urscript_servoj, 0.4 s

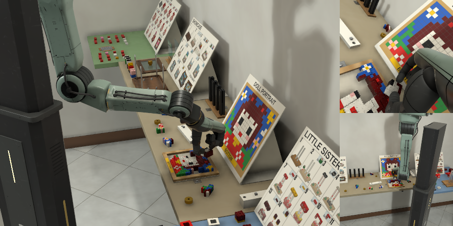R joints 68 -1 88 32 -65 -59, 343 -363 54, 2 0 -100, 95 -30 2, 14, tips 22 33 129, 23 77 131, 8 54 76, -14 51 67. Torso joints 810. Base. Camera -1015 -1132 940, 75 51 -43, 54 -84 -5
servoj([1.1955, -0.0148, 1.5334, 0.5599, -1.1329, -1.0354])
rq_move(225)
set_thumb([0.022, 0.033, 0.129])
set_index([0.023, 0.077, 0.131])
set_middle([0.008, 0.054, 0.076])
set_ring([-0.014, 0.051, 0.067])
set_torso([0.810])
set_base([0.000, 0.000, 0.0000])

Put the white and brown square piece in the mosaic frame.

servoj([1.2028, 0.1055, 1.3904, 0.6658, -1.5004, -1.5706])
rq_move(255)
set_thumb([0.022, 0.038, 0.126])
set_index([0.024, 0.071, 0.129])
set_middle([0.008, 0.054, 0.075])
set_base([0.000, 0.000, -0.0005])
